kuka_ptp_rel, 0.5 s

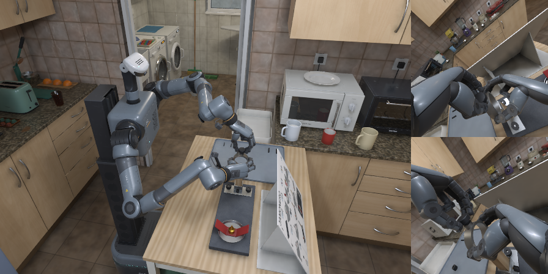R joints 13 42 8 117 85 -58 52, 590 -206 220, 6 95 -31, 100 -6 0, 61, tips 17 7 124, 27 85 125, 6 85 125, -14 43 57. L joints 114 15 -79 71 78 -82 80, 591 -201 280, -1 0 -100, -100 3 1, 25, tips 17 -26 124, 25 -68 124, 6 -67 124, -13 -40 66. Torso joints 657. Base. Camera 551 -1178 1005, -10 82 -56, 99 12 0

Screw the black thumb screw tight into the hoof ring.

R: PTP_REL {A1 -0.26, A2 -0.05, A3 0.40, A4 -0.19, A5 0.49, A6 -0.11, A7 -0.50}
R: GRIP(46.5)
L: PTP_REL {A1 -8.65, A2 9.02, A3 7.90, A4 7.84, A5 4.40, A6 16.93, A7 -41.14}
L: GRIP(5.4)
L: SET_thumb({thumb_x 3.2, thumb_y -28.6, thumb_z -11.5})
L: SET_index({index_x -1.3, index_y 12.9, index_z -4.3})
L: SET_middle({middle_x 0.0, middle_y 12.5, middle_z -5.5})
L: SET_ring({ring_x 0.1, ring_y 0.0, ring_z -2.6})
SET_base({forward 0.0, left 0.0, turn_left -0.05})
